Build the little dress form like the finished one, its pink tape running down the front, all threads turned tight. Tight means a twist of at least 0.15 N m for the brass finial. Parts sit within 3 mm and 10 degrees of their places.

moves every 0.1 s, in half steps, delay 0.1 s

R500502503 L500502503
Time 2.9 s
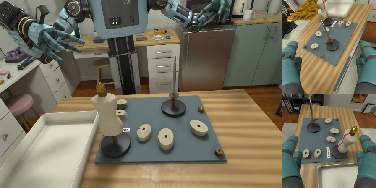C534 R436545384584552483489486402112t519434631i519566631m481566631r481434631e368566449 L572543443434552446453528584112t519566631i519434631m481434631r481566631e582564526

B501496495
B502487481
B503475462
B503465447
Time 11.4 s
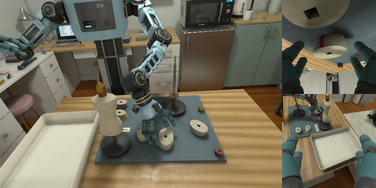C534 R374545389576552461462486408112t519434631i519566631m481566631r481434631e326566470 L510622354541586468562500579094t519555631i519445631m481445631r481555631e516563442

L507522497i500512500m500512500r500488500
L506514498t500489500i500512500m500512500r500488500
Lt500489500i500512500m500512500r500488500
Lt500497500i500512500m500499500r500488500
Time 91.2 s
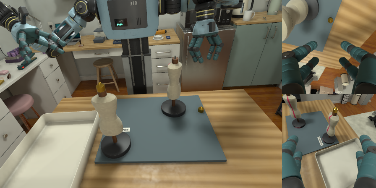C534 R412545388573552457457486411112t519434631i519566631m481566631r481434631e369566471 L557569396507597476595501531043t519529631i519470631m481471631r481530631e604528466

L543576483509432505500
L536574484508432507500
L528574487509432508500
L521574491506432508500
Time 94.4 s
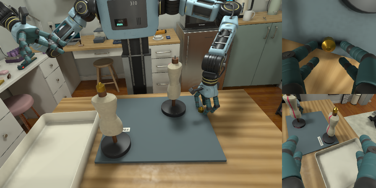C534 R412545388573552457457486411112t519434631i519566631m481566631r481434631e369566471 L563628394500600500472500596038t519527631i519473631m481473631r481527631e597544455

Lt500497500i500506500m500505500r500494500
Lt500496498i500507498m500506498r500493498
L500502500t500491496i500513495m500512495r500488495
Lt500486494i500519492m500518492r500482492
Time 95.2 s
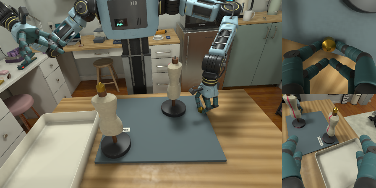C534 R412545388573552457457486411112t519434631i519566631m481566631r481434631e369566471 L563628394500600500472500596021t519518631i519481631m481492627r481508627e597544455

Lr500501500
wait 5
L498480504498498501500
L498454507498494501500
L496424511500486500500
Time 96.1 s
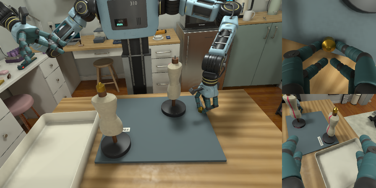C534 R412545388573552457457486411112t519434631i519566631m481566631r481434631e369566471 L563627394500600500472500596021t519518631i519481631m481491628r481510628e597544456

L493406516500478500500i500511496m500500499r500499500
L491392520500470500500t500492497i500513495m500502498r500497499
L487386526501462502500t500491497i500515495m500504498r500495498
L486382527501458502500t500490497i500516494m500506498r500494498
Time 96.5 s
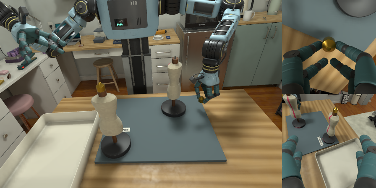C534 R412545388574552457457486411112t519434631i519566631m481566631r481434631e369566471 L562612396500600499461501592020t519518631i519481631m481491627r481509628e600539460

L481380528500456503500t500489496i500518493m500506497r500494497
L479380528500456503500
Re499498496 L476382527501456502500t500487495i500520492m500507497r500493497e504468505
L472382525501456502500
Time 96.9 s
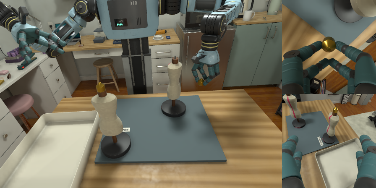C534 R412545388574552457457486411112t519434631i519566631m481566631r481434631e369566471 L559591400499600498439501579020t519517630i519481631m481494626r481506626e603534464

L465384523501454502500
L454388519502454499500
L443394515502452499500
L426406511503450500500
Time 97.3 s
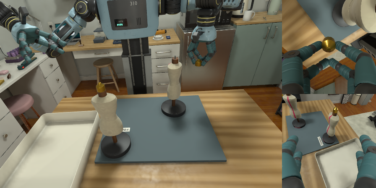C534 R412545388573552457457486411112t519434631i519566631m481566631r481434631e369567471 L553570404499600498420500560019t519517630i519481631m481494627r481506627e603529463

L415424506503450500500
L410452500504454499500e451474424
L412480496504460499500
L428506496503470500500
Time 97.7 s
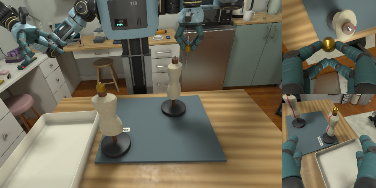C534 R412545388573552457457486411112t519434631i519566631m481566631r481434631e369567471 L539556405500600499406500534019t519517630i519481631m481494627r481506627e596525451

L446522497503478500500
L470522498
L487512500500494500500
hold
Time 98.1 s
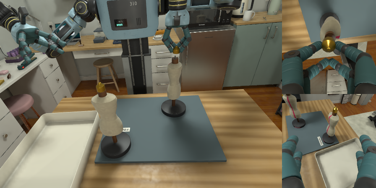C534 R412545388573552457457486411112t519434631i519566631m481566631r481434631e369567471 L529558404501600501402500519019t519517630i519481631m481494627r481506627e590525444

hold
hold
L501504504
L501506504
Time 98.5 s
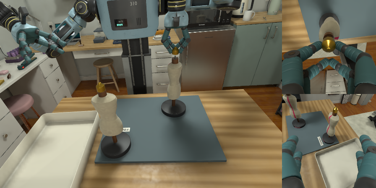C534 R412545388573552457457486411112t519434631i519566631m481566631r481434631e369567471 L528558404501600501402500518019t519517630i519481631m481494627r481506627e590525443

L501510504
L503512503
L501514502
L501514502
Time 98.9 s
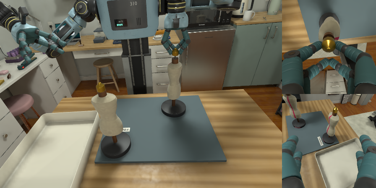C534 R412545388574552457457486411112t519434631i519566631m481566631r481434631e369567471 L528560404501600501402500518019t519517630i519481631m481494627r481506627e590525444

L500514503
L500514503
L503512503
hold
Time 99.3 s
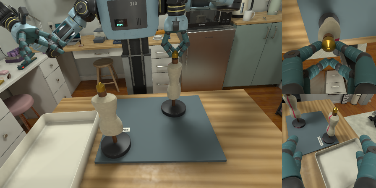C534 R412545388574552457457486411112t519434631i519566631m481566631r481434631e369567471 L528562404501600501402500518019t519517630i519481631m481494627r481506627e591526444

hold
L504504502500516500500
L507504502500536500500
L512502498500566500500t499488496i501521491
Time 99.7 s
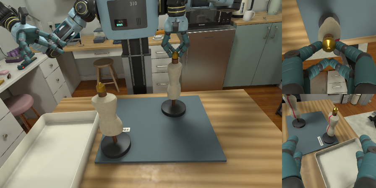C534 R412545388574552457457486411112t519434631i519566631m481566631r481434631e369567471 L528562404501600501403501523019t519517630i519481630m481494627r481506627e591526444

L516502497500592500500
L517502492500616500500
L517502489500628500500e503496503
L514502486500636500500
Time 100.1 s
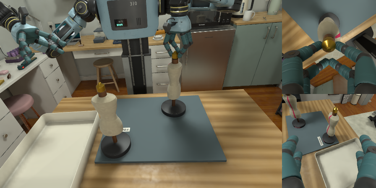C534 R412545388574552457457486411112t519434631i519566631m481566631r481434631e369567471 L531562403501600500430501571019t518517630i519482630m481494627r481506627e591527445

L510502484500638500500
L506502482500638500500
L501502482500638500500
L496502483500638500500
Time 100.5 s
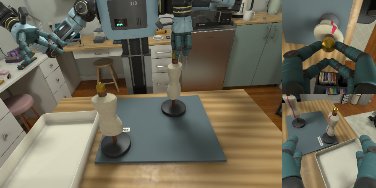C534 R412545388574552457457486411112t519434631i519566631m481566631r481434631e369567471 L532562399501600500505500600019t518517630i519481630m481494627r481506627e591528445

L492500483500638500500e485496484
L489500486500638500500e483492483
L486500488500638500500
L482500494500638500500
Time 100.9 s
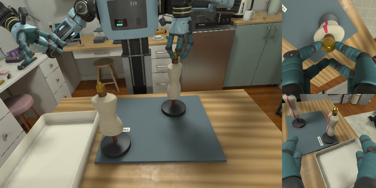C534 R412545388573552457457486411112t519434631i519566631m481566631r481434631e369567471 L531562396500600500577500564019t518516630i519481630m481494627r481506627e589528442

L480500498500638500500
L478500502500638500500
L479500506500638500500e482498484
L480500511500638500500e488496489
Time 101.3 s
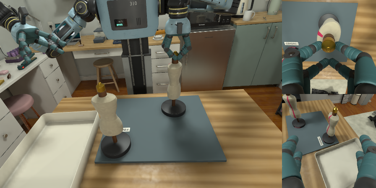C534 R412545388573552457457486411112t519434631i519566631m481566631r481434631e369567471 L527562394500600500599500487019t518517630i519481630m481494627r481506627e587529440

L483500514500638500500e491494492
L484500518500638500500
L488500520500638500500
L493500523500638500500
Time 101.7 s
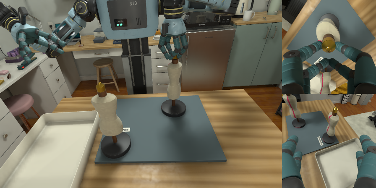C534 R411545388574552457457486411112t519434631i519566631m481566631r481434631e369567471 L524562396500600500557500418019t518517630i519482630m481494627r481506627e585529438

L497500525500638500500
L503502526500638500500e507498505
L504502525500636500500e508496507
L510500522500624500500
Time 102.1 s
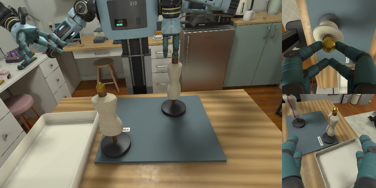C534 R411545388574552457457486411112t519434631i519566631m481566631r481434631e369567471 L523562400500600500478500403019t518517631i519482630m481494627r481506627e585530439

L512500518500608500500t500491497i500516494m500505498r500495498
L510500512500580500500t500497499i500505498m500502499r500498499
L508502509500554500500t500501500i500499500m500499500r500501500
L505502506500530500500t500503500i500496500m500497500r500503500
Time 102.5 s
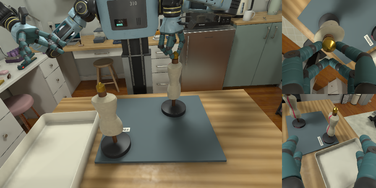C534 R412545388574552457457486411112t519434631i519566631m481566631r481434631e369567471 L524562403500600500426500433020t518518631i519481630m481494627r481507627e587530440

Lt500505500i500495500m500495500r500505500
Lt500507500i500492500m500488502r500512502
Lt500505500i500497500m500486503r500513503
Lt500502500m500488503r500512503
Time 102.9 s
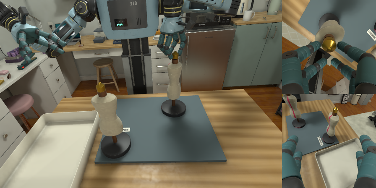C534 R412545388574552457457486411112t519434631i519566631m481566631r481434631e369567471 L525562403500600500420500440032t518524631i519475631m481486628r481514628e588530441

L501500502500496500500m500492502r500508502
L500500500500482500500
L496500498500464500500m500497501r500503501
L492502493500436500500
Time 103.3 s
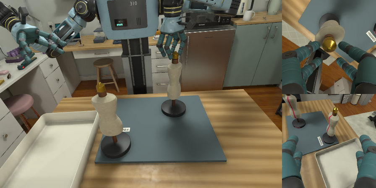C534 R412545388574552457457486411112t519434631i519566631m481566631r481434631e369567471 L524562403500600500424500435034t518525631i519475631m481477630r481523630e588530441

L491502489500410500500i500500501
L493502485500386500500e490490488
L496502483499374498500e491488492
L501502482499366498500e491488492
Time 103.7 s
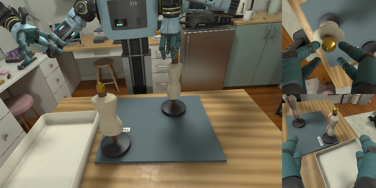C534 R412545388573552457457486411112t519434631i519566631m481566631r481434631e369567471 L523562400500600501469501405034t518525631i519475631m481475631r481525631e586530439

L503502482499364498500e491492492
L509502482498364501500e493492495
L513500484498364501500e499496498
L517500486498364501500e501494502
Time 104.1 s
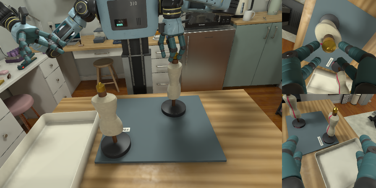C534 R412545388574552457457486411112t519434631i519566631m481566631r481434631e369567471 L524562397500600500548500412034t518525631i519475632m481475631r481525631e585529438

L520500489500362500500e501494502
L521502494500362500500e508494507
L522502498500364500500e509496508
L522502502500364500500e512496511
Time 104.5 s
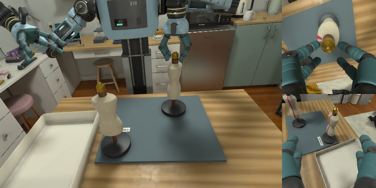C534 R412545388574552457457486411112t519434631i519566631m481566631r481434631e369567471 L527562395500600500597500476034t518525631i519475632m481475631r481525631e586528439

L523502507500364500500e513496513
L520502512500364500500e514494514
L517502515500364500500e514494514
L515502519500364500500e514496514
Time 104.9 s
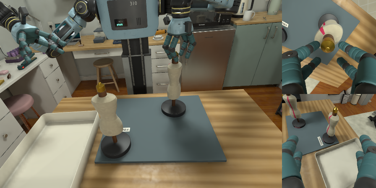C534 R412545388574552457457486411112t519434631i519566631m481566631r481434631e369567471 L530562396500600500584500555034t518525631i519475632m481475631r481525631e588528441

L512500521500362500500e509492511
L508500522500362500500
L503502523500364500500
L499502524500364500500
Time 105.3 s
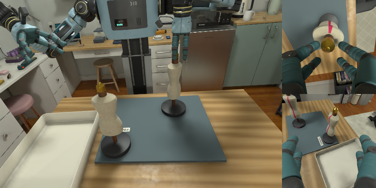C534 R412545388574552457457486411112t519434631i519566631m481566631r481434631e369567471 L532562399500600500516500599034t518525631i519475632m481475631r481525631e591527444

L495502522500364500500
L491502520500364500500
L487502518500364500500e499490498
L484502515500362500500e497486497
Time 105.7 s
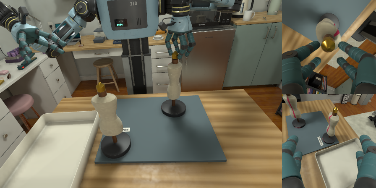C534 R412545388574552457457486411112t519434631i519566631m481566631r481434631e369567471 L531562402500600500439500579034t518525631i519475632m481475631r481525631e592528445

L482500512500364500500t500497500i500503499m500503500r500497500
L482502509500376500500t500497499i500507498m500505499r500495499
L484500505500394500500t500496500i500506499m500504500r500496500
L488502502500420500500t500491500i500504500m500509500r500496500
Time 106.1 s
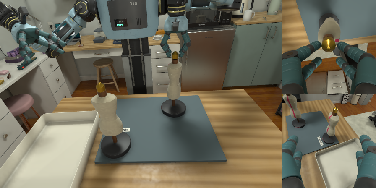C534 R412545388574552457457486411112t519434631i519566631m481566631r481434631e369567471 L528562404500600500401500513028t518523630i519479630m481478631r481522631e591526444

L493502501500446500500i500499501m500504501r500496501
L496502501498470501500t500496500m500504500r500496500
Lt500502500m500504500r500495500
Lt501498499i500502499m500501499r500499499
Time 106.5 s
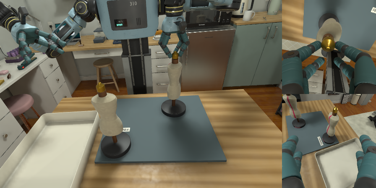C534 R411545388574552457457486411112t519434631i519566631m481566631r481434631e369567471 L526562404500600500402500481023t518518631i519478631m481483631r481518631e590526443

L504502502500500500500t501493498i500510497m500508497r500492497
Lt500487496i500517494m500514494r500486494
L503502503500504500500t500485495i500520493m500517493r500483493
L504502502500516500500
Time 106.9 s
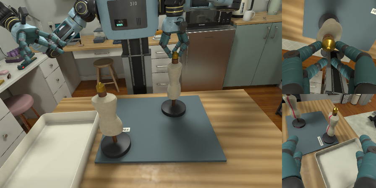C534 R412545388574552457457486411112t519434631i519566631m481566631r481434631e369567471 L526562404500600500402500481020t519517631i519481631m481493628r481508628e590526443

L508502504500536500500
L513502503500564500500
L518502501500590500500
L520502497500614500500e506494508
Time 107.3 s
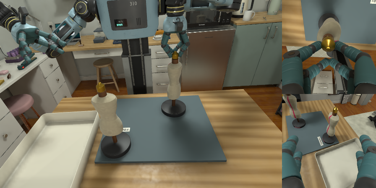C534 R412545388574552457457486411112t519434631i519566631m481566631r481434631e369567471 L527562404500600500400500506020t519517631i519481631m481495627r481507627e590526444

L521502494500626500500
L520502489500634500500
L517502486500636500500
L515502483500636500500
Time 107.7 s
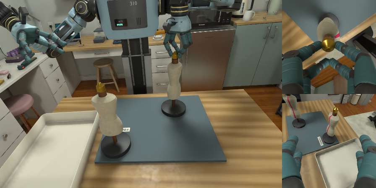C534 R412545389574552457457486411112t519434631i519566631m481566631r481434631e369567471 L531562403500600500431500573020t519517631i519481631m481495627r481507627e592527445

L511502481500636500500
L504502479500636500500
L499502480500636500500e491498489
L495502481500636500500e485492484
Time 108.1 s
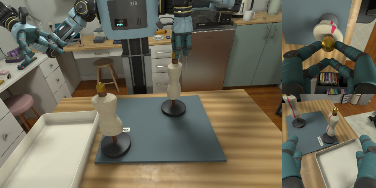C534 R412545388573552457457486411112t519434631i519566631m481566631r481434631e369567471 L532562399500600500507500600020t519517631i519481631m481495627r481507627e591528444

L491502482498636501500
L486502486498638501500
L483502488498638501500
L481502492499636498500
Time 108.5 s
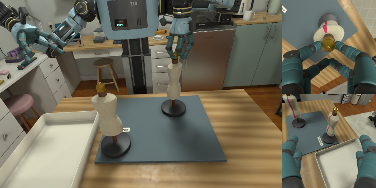C534 R412545388573552457457486411112t519434631i519566631m481566631r481434631e369567471 L531562395500600500578500563020t519516631i519481631m481495627r481507627e589528442

L478502498499636498500
L477502503500636500500e482496484
L477502506500638500500e487496487
L480502511500636500500e490496490
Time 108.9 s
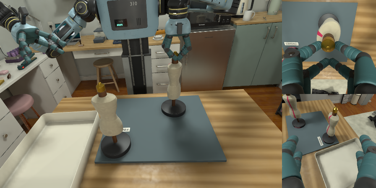C534 R412545388573552457457486411112t519434631i519566631m481566631r481434631e369567471 L527562394500600500599500486020t518516631i519481631m481495627r481507627e586529439

L481502515500636500500e490498490
L485502520500636500500e492498493
L488502523500638500500e496502495
L492502525500636500500e499502498
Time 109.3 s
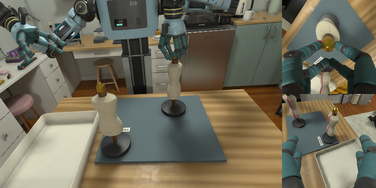C534 R411545388574552457457486411112t519434631i519566631m481566631r481434631e369567471 L524562396500600500557500418020t518516631i519481631m481495627r481507627e585529438

L496502527500636500500e501500502
L501502527500636500500e507500505
L506502526500634500500e509500508
L510502522500624500500e511498507
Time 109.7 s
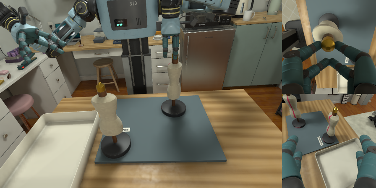C534 R411545388574552457457486411112t519434631i519566631m481566631r481434631e369567471 L522562400500600500479500402020t519516631i519481631m481495627r481507627e585529439

L512502518500608500500t500490496i500515494m500506497r500494497
L511502514500580500500t500497499i500505499m500502499r500498499
L509502511500554500500t500501500i500499500m500499500r500501500
L507502505500528500500t500503500i500497500m500497500r500503500
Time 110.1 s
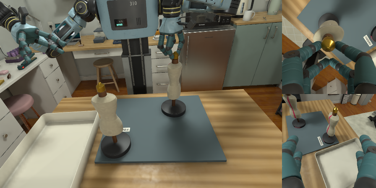C534 R412545388574552457457486411112t519434631i519566631m481566631r481434631e369567471 L524562402500600500427500432021t519518631i519480631m481494627r481507627e587530440

Lt500504500i500495500m500495500r500505500
L503502503t500507500i500491500m500487502r500512502
Li500494500m500486503r500513503
Lt500503500i500499500m500487503r500512503
